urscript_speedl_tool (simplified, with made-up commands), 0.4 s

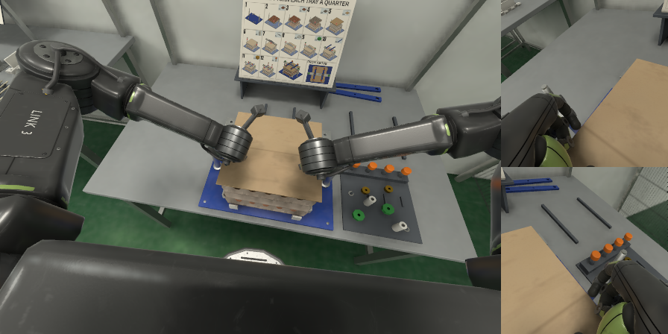R 196 516 315, -16 95 27, 94 7 32, 30, tips 16 16 107, 16 78 108, 6 44 75, -10 40 66, -21 39 60. L -55 516 363, 26 95 18, 76 -8 -65, 30, tips 16 -16 107, 16 -78 107, 6 -44 74, -10 -40 66, -22 -39 60. Base. Camera 1413, 0 86 51, 100 0 0

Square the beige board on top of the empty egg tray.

right: speedl(in_tool([-0.012, -0.001, 0.028, 0.01, -0.01, 0.01]), a=5)
right: rq_move(215)
right: set_thumb([0.000, 0.000, 0.000])
right: set_index([0.000, 0.000, 0.000])
right: set_middle([0.000, 0.000, 0.000])
right: set_ring([0.000, 0.000, 0.000])
right: set_little([0.000, 0.000, 0.000])
left: speedl(in_tool([-0.011, -0.003, 0.029, -0.03, 0.00, -0.02]), a=5)
left: rq_move(215)
left: set_thumb([-0.003, -0.001, 0.000])
left: set_index([0.000, 0.000, 0.000])
left: set_middle([0.000, 0.000, 0.000])
left: set_ring([0.000, 0.000, 0.000])
left: set_little([0.000, 0.000, 0.000])
set_base([0.000, 0.000, 0.000])
